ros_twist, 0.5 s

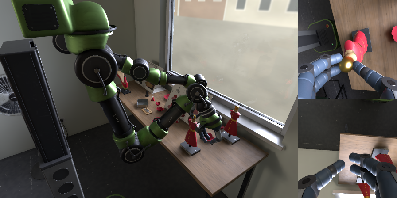R 477 -381 1188, 17 3 -98, -18 98 0, 7, tips 0 -13 145, 12 11 146, -12 11 147. L 672 -103 1078, -29 10 -95, 90 -31 -30, 16, tips 0 16 144, 12 -18 146, -12 -18 147. Base. Camera -54 -763 1737, 45 75 -49, 85 -52 -2

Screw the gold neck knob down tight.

right_twist: {linear: {x: 0.000, y: 0.000, z: 0.000}, angular: {x: 0.00, y: 0.00, z: 0.00}}
right_gripper: {position: 0.007}
right_thumb: {thumb_x: 0.000, thumb_y: 0.000, thumb_z: 0.000}
right_index: {index_x: 0.000, index_y: 0.000, index_z: 0.000}
right_middle: {middle_x: 0.000, middle_y: 0.000, middle_z: 0.000}
left_twist: {linear: {x: 0.000, y: -0.001, z: 0.000}, angular: {x: 0.00, y: 0.00, z: 0.00}}
left_gripper: {position: 0.025}
left_thumb: {thumb_x: 0.000, thumb_y: 0.022, thumb_z: 0.004}
left_index: {index_x: 0.000, index_y: -0.020, index_z: 0.005}
left_middle: {middle_x: 0.000, middle_y: -0.025, middle_z: 0.005}
cmd_vel: {linear: {x: 0.000, y: 0.000}, angular: {z: 0.000}}
